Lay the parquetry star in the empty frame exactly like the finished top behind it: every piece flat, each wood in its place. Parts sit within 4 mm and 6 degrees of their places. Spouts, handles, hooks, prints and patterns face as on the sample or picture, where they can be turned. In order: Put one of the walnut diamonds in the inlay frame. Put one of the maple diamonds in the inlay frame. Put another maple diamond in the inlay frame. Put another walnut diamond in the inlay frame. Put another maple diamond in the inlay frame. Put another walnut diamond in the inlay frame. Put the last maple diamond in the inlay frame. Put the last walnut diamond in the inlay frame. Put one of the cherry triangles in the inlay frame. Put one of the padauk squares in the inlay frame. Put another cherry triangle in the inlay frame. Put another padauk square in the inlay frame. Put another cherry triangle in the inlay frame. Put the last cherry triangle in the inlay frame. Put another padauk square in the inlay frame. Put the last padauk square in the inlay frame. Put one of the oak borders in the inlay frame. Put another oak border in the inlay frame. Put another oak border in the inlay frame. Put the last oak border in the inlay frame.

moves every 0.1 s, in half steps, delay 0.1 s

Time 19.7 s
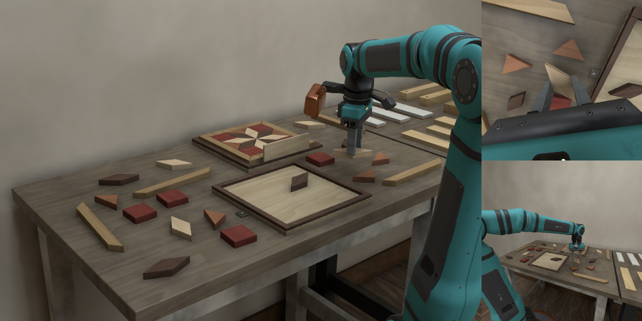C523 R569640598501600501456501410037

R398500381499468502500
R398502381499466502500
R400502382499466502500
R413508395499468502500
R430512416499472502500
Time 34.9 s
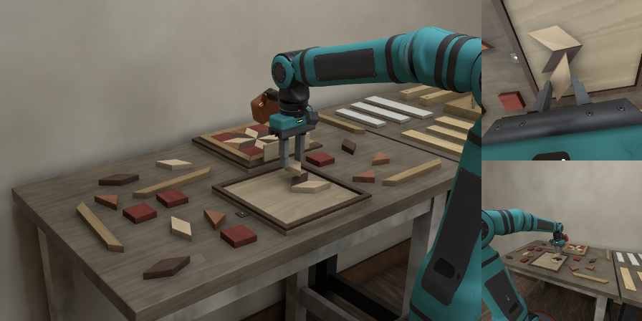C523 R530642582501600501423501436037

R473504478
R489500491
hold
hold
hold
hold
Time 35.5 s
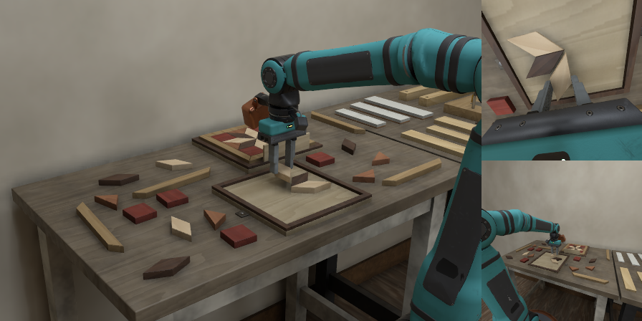C523 R523643577500600500421500438037

hold
hold
R502500501
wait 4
R501510498
R501520498
R502528497
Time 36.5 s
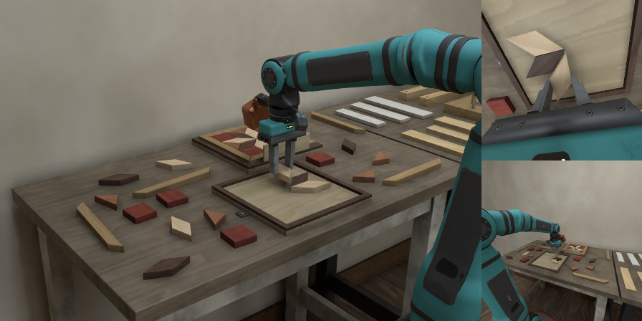C523 R523644577500600500421500438037

R505526496500500500507
R506520494
R505512496
hold
hold
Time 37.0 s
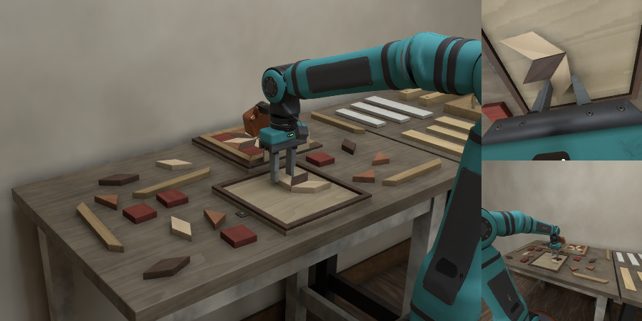C523 R524649577500600500421500438038

R501500498
hold
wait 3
R501498498500500500510
hold
R501490498
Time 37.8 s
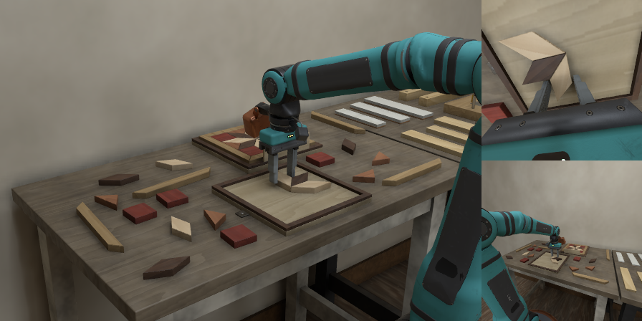C523 R524649577500600500421500438045

R501472498
R513458513500506500500
R534450540500516500493
R558458570500530500500
R574472592500538500500
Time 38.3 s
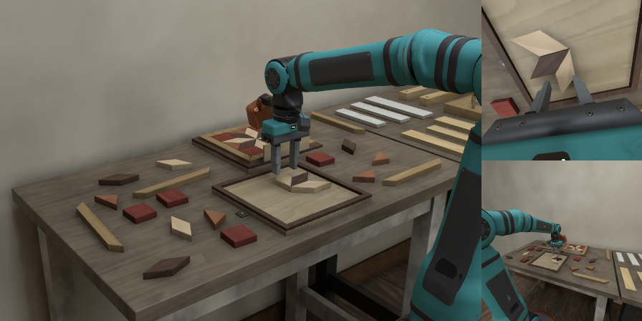C523 R526643580500600500419500442041

R586486604500544500511
R591494610500546500500
R592498613500548500500
R594498614501548498500
R594500614501548498500
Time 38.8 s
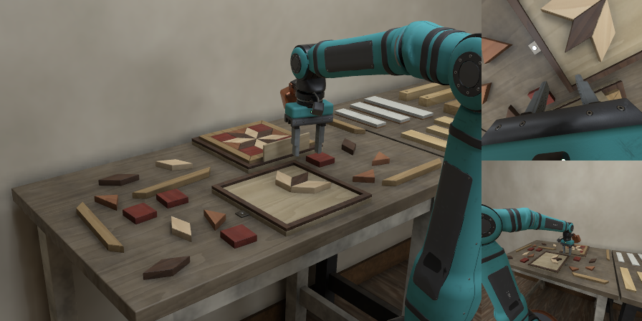C523 R541641598499600499406499465052

R594498614501546498500
R594500614501546498500
R595500615501548498500
R594502614501548498500
R594510614501548498500
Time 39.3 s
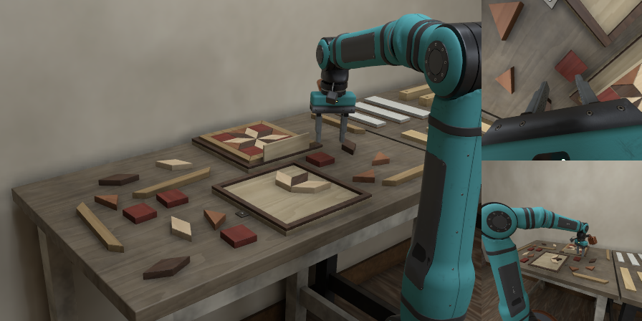C523 R560641622499600499400499500052

R585518601501546498500
R570530584501542498500
R547530556501534498500
R527522532501522498500
hold
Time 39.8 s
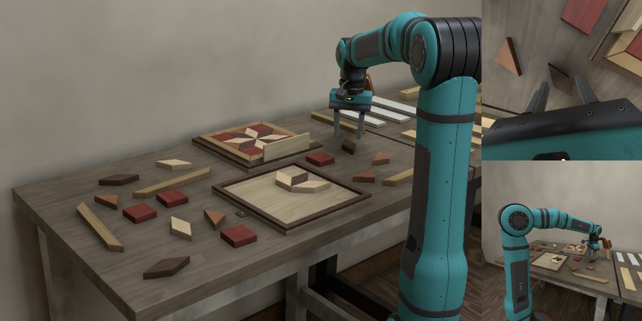C523 R573645639499600499403499526052

hold
hold
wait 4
R498496496
hold
hold
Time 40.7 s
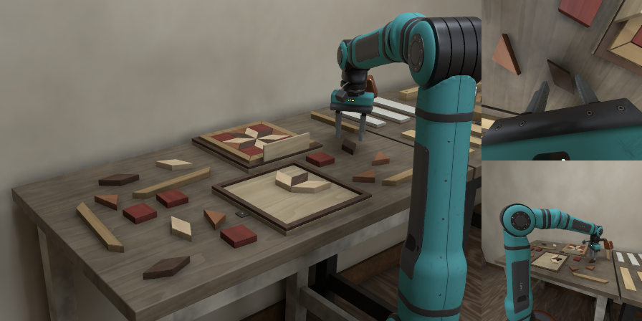C523 R575647641500600499405500530052

hold
hold
R499512497
R499524497
R499530497
R499528497
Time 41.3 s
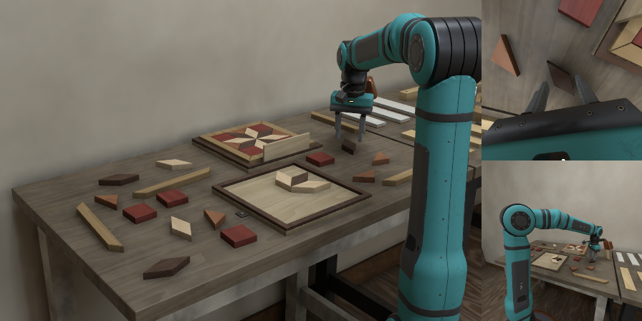C523 R575648641500600500405500530052

R499518497
R499510497
hold
hold
hold
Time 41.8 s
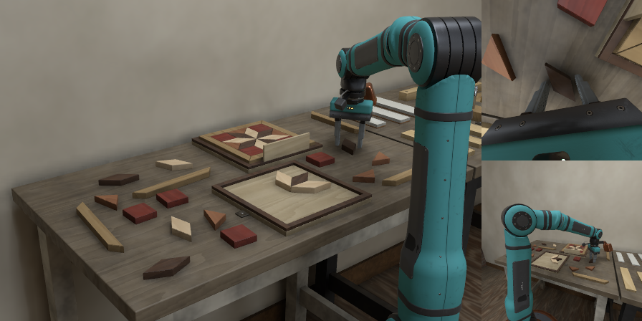C523 R574652641500600500405500530052

R499498497501500498460
R499498497501500498460
R499498497500500500460
R499498497500500500490
R499498497500500500490
R499498497500500500490
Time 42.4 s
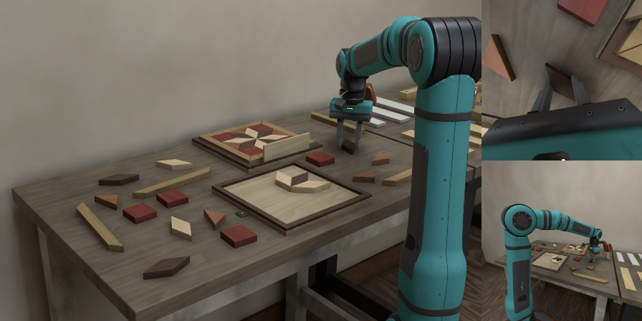C523 R574652640500600500405500530037

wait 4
R501478498
R499458494
R489438472502490501500
R477432443502480501500
R463446408500470500500
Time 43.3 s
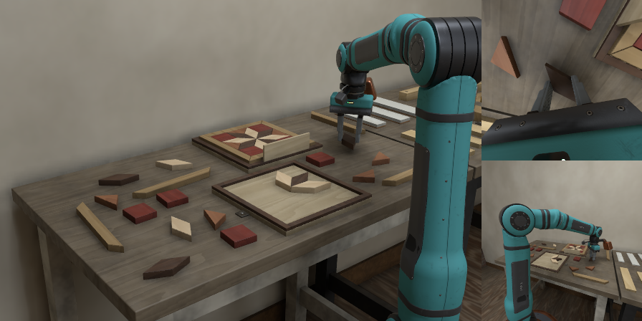C523 R574647639500600500404500528037

R454464386500464500500
R446482371500460500500
R445492366500458500500
R445496363500458500500
R446498364499458502500
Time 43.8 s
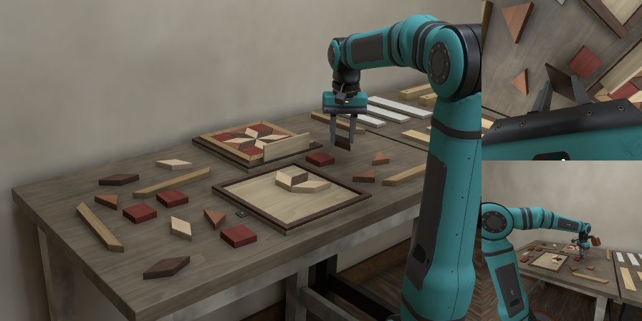C523 R566641619500600500400500507037

R446498364499458502500
R446498364499458502500
R446498364499458502500
R446498364499458502500
R446498364499458502500
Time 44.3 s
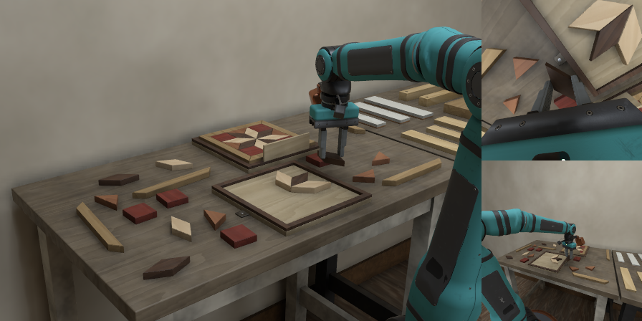C523 R554641591500600500403500475037

R446498364499458502500
R445500363499458502500
R447502367499460502500
R453510383499462502500
R464512407499466502500
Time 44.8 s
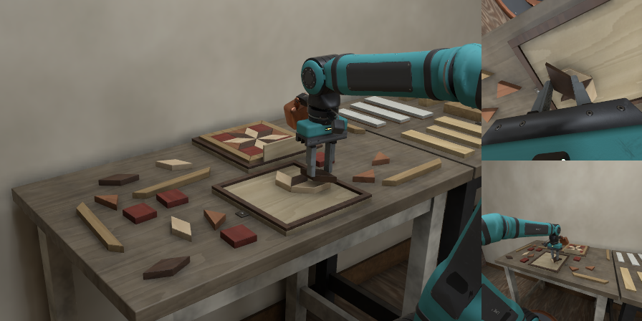C523 R544641565500600500414500450037

R476512440497476501500
R487506468
R494502487500494500500
R499500494500498500500
hold
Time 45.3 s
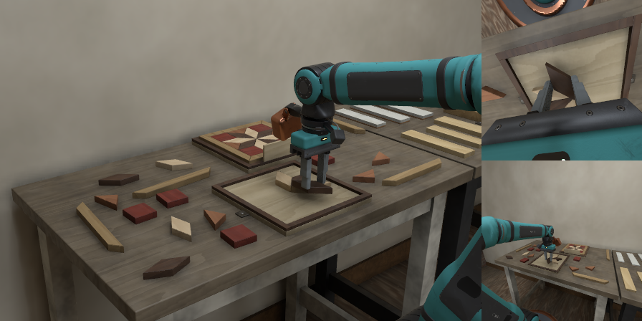C523 R540643555500600500421500439037

hold
hold
R500498500
hold
R501498503
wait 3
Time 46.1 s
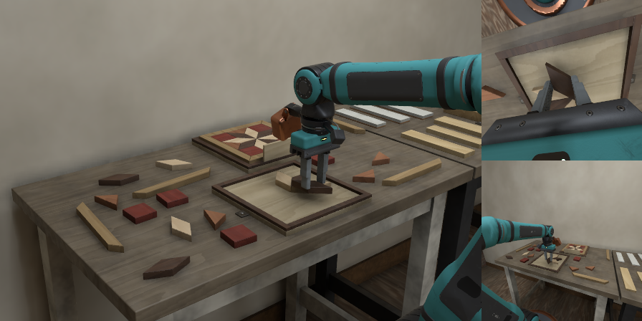C523 R540643556500600500421500438037

hold
R501508498503500502500
R501518498507498504500
R500526500
R499524502505500503507
R498520503
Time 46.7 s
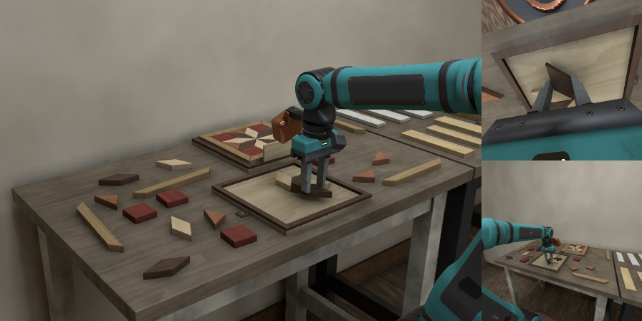C523 R540646556498600502422500438037

R499514502502500501500
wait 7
R503500499
hold
hold
R501500498
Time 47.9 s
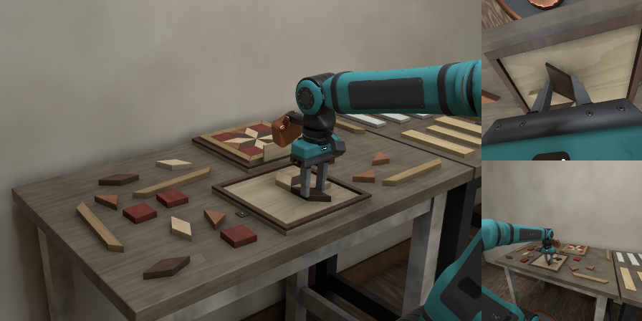C523 R540648556498600503422500438038

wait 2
R501500498500500500510
R501500498500500500503
R501490498
R501472498
R483460489500504500500
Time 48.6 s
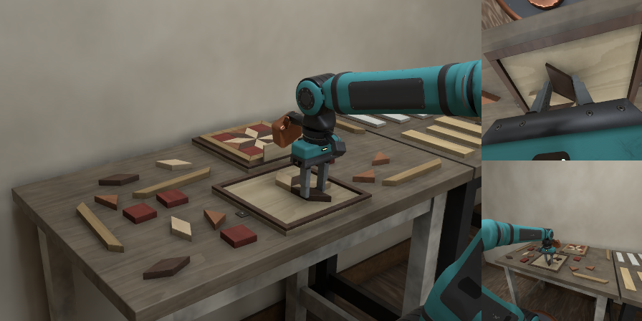C523 R540648556498600503422500438041

R452456475498510499500
R420464459498516499500
R396476448498520499500
R381488441497522501511
R374494437497524501500
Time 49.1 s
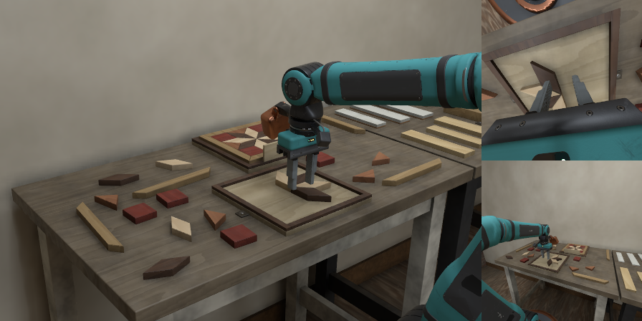C523 R533642552499600503418500442041

R371498435497526501500
R371500435497526501500
R371500435497526501500
R372500433497526501500
R370498432497526501500
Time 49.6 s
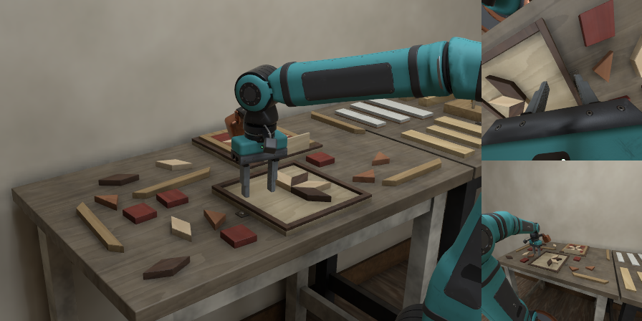C523 R506641540500600502409500458052

R372500433497526501500
R371502435497526501500
R371510435497526501500
R384520441497526501500
R406530450497524501500
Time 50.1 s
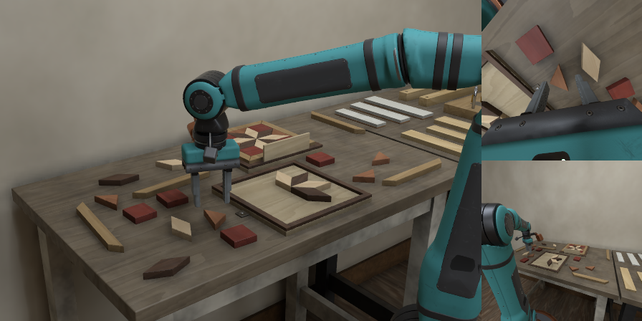C523 R481642527500600501403500474052

R436530467499518502500
R465520480499512502500
hold
hold
R501500498
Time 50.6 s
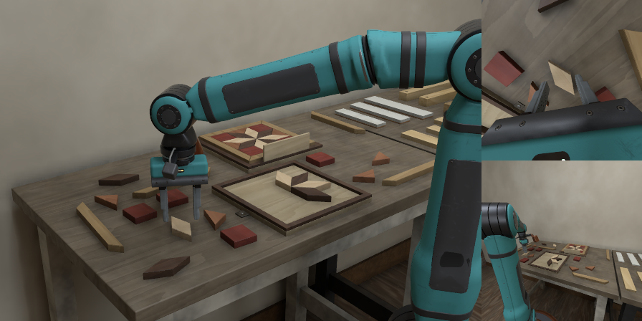C523 R468646521500600500401500485052

hold
hold
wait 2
R504496500
hold
hold
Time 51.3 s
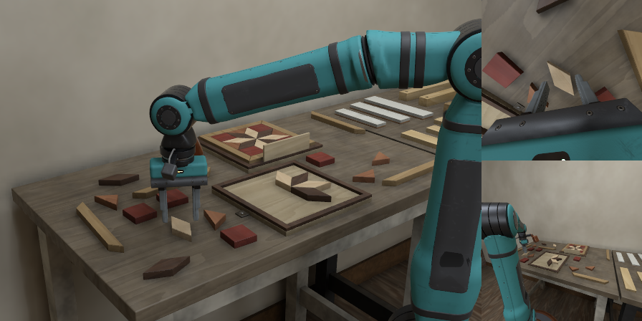C523 R468647520500600500401500486052

hold
hold
R502510501
R502522501
R502528501
R502526501
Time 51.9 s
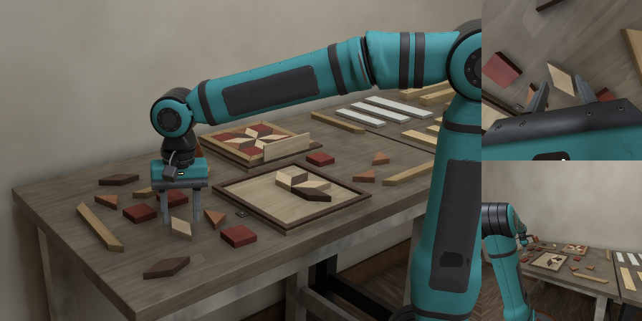C523 R468648521500600500401500486052

R503518499
R503510499
hold
hold
R503500499500500500460
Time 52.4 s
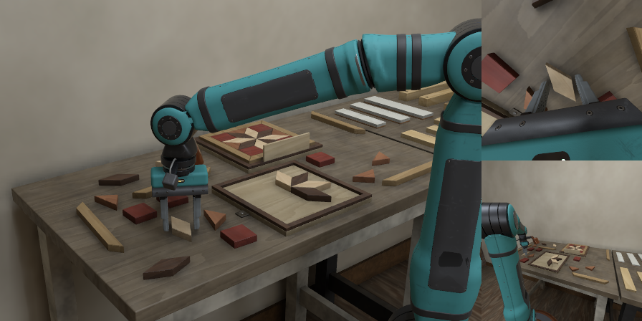C523 R468652521500600500401500486052

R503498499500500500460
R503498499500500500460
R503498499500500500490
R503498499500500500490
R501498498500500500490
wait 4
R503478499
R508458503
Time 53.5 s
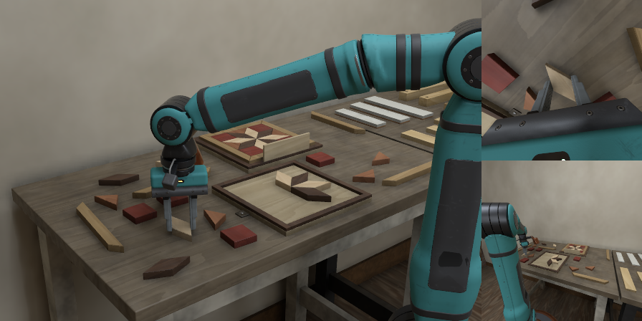C523 R468652521500600500401500486037

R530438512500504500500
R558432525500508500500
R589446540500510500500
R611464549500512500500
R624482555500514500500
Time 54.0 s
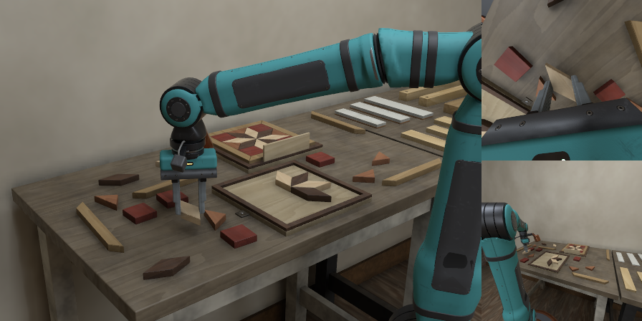C523 R475643524500600500401500489038

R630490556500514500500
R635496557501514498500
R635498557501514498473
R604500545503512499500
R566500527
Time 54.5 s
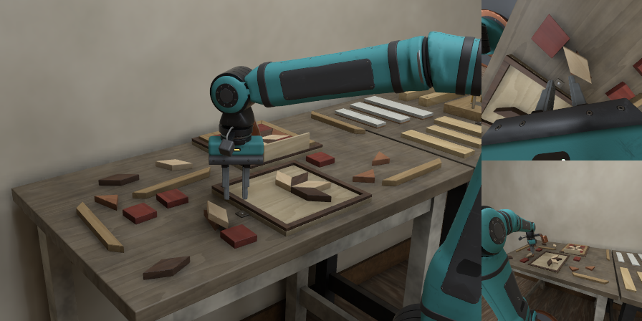C523 R499640535500600499400500498024

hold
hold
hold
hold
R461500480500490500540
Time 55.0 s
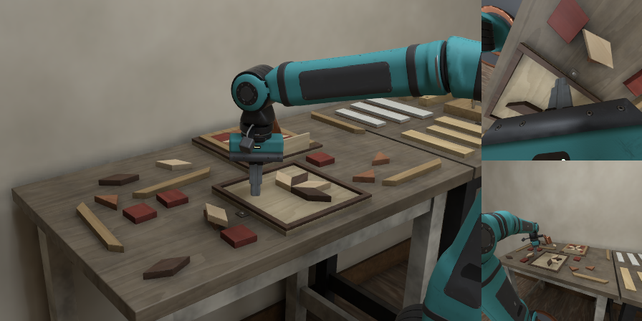C523 R507641538500600500400500502000

R420502461500482500540
R385508446500474500540
R378510442500474500521
R408508454500480500500
R447504471
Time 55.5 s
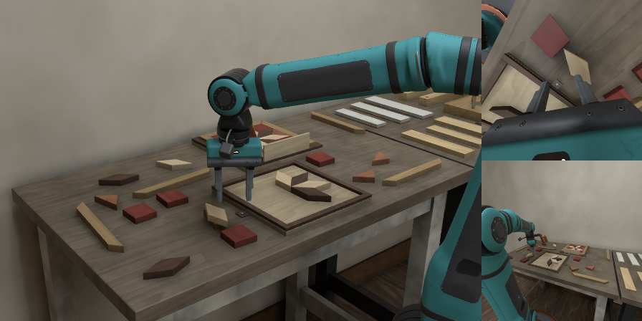C523 R493642532500600500400500491050

hold
hold
hold
hold
R502514501
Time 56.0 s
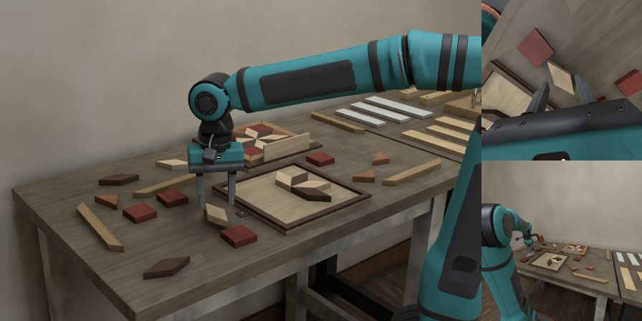C523 R486642529500600500401500486050

R502528501
R502536501
R501534498
R501526498
hold
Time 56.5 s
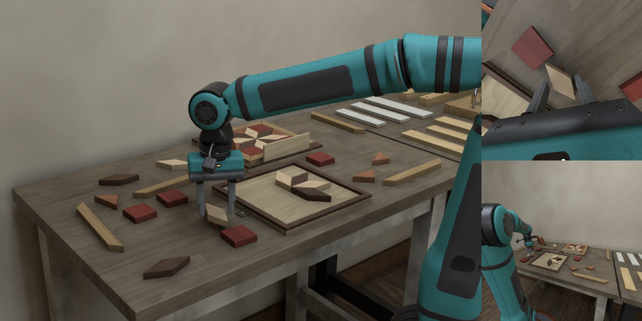C523 R486648529500600500401500486050

R503508499
hold
hold
R501498498500498500460
R501498498500498500460
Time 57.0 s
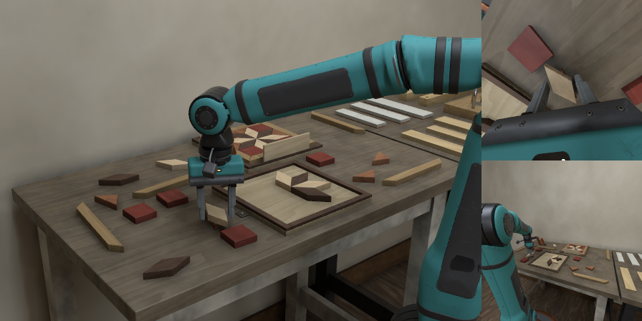C523 R486650529500600500401500486050

R501498498500500500460
R503498499500500500490
R503498499500500500490
R503498499500500500490
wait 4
R501478498
R506460502
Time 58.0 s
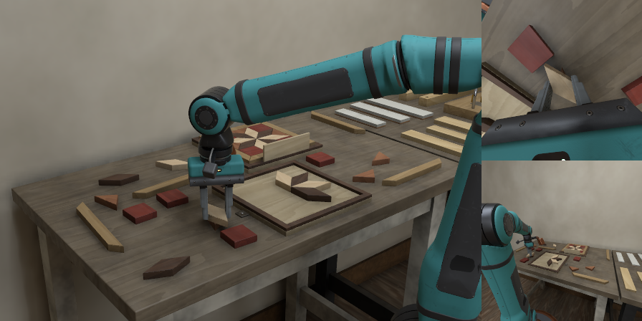C523 R486649529500600500401500485037

R535452515500506500500
R571460531500510500500
R603474546500516500500
R622484554500518500500
R629492558500520500500
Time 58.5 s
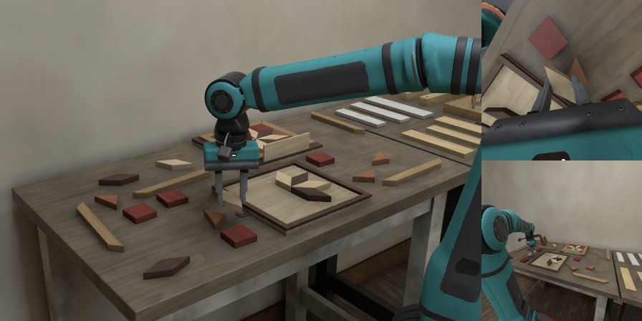C523 R494643533500600500401500489037

R633496558501522498500
R635500559503522499500
R632504557503522499500
R617510550503520499500
R593514540501518498500
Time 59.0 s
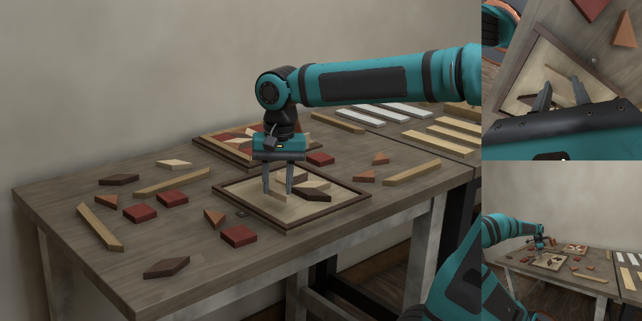C523 R521643545499600499400499505037

R561512527
hold
R513502506501504498500
R504500500
hold
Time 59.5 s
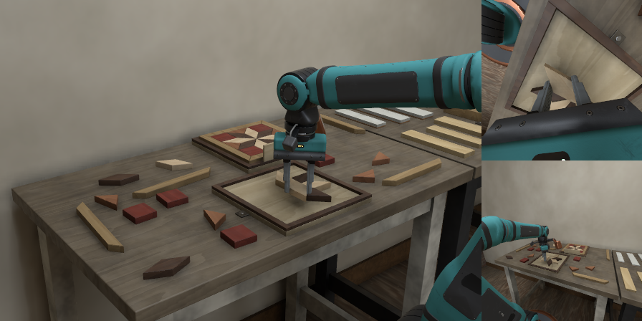C523 R531644550500600500401500512037

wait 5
R499498497
hold
hold
hold
R501512498
R503524499
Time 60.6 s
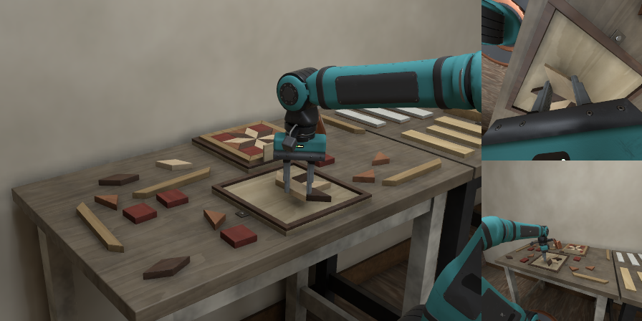C523 R531645550500600500401500512037

R502532501
R502528504500500500507
R502522504
R503514502
hold
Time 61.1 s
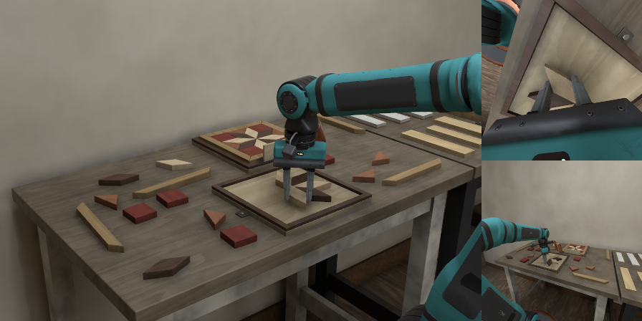C523 R531650550500600500401500512037

hold
hold
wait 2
R500500500500500500510
hold
R501482498
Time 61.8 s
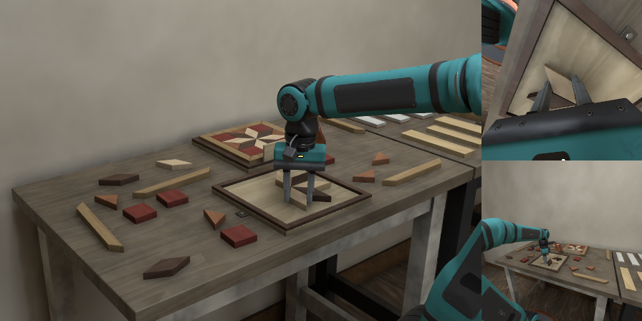C523 R531651550500600500401500512048

R501452498
R481436504502502501500
R443442516502508501493
R401462530500516500500
R371482539500522500500
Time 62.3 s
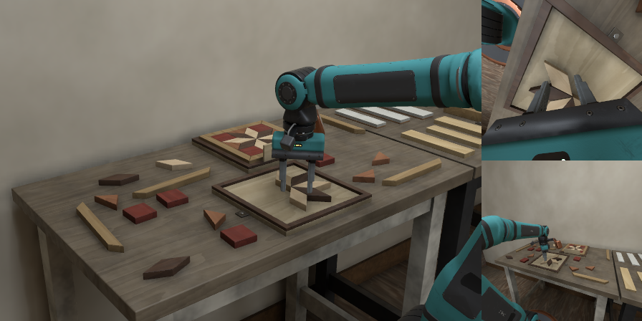C523 R529643551500600500401500514045

R357492542500526500511
R352498543500526500500
R352498543500526500500
R352500543499526502500
R352498543499526502500
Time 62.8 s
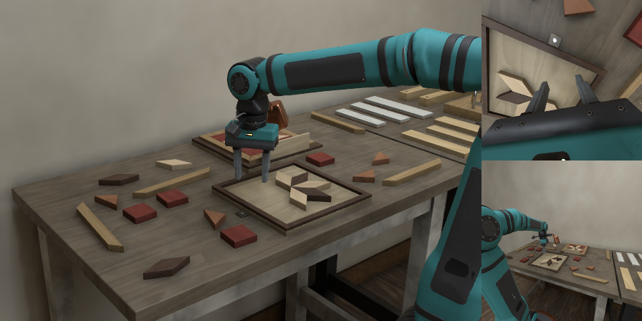C523 R502641559501600500404501529052

R352498543499528502500
R351498545500528500500
R351500545502528501500
R351500545502526501500
R352500543501526503500
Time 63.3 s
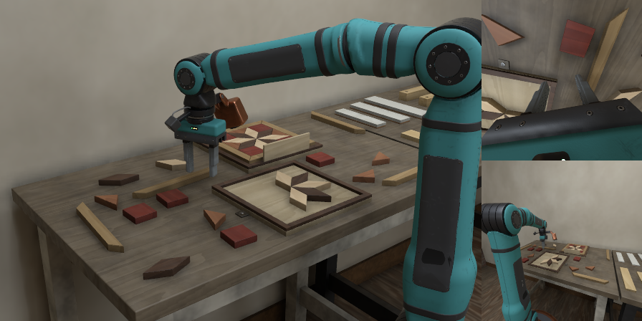C523 R473641568501600500411501546052

R352498543499526502500
R352498546499526502500
R352502546499528502500
R353508545501528503500
R368518540501526503500
